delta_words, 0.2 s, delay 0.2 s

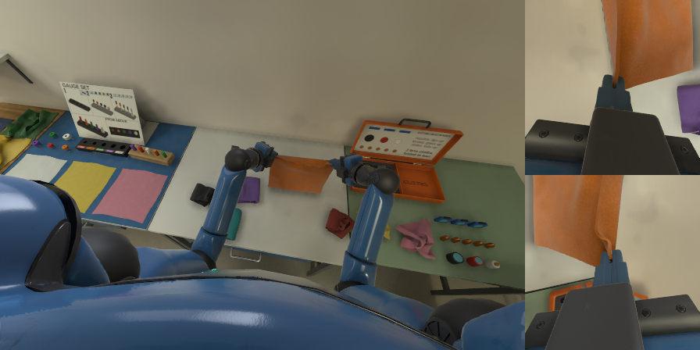R 269 606 431, -27 63 73, -21 -78 59, 3. L 41 606 471, 50 63 59, -40 78 -48, 3. Base. Head 10 58. Camera 1688, 0 85 53, 100 0 0

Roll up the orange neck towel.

R left 5 down 27 near 25 tipnear 3 tipright 1 close 3 L left 4 down 26 near 24 tipnear 2 tipleft 2 close 1 B500500500 E501500
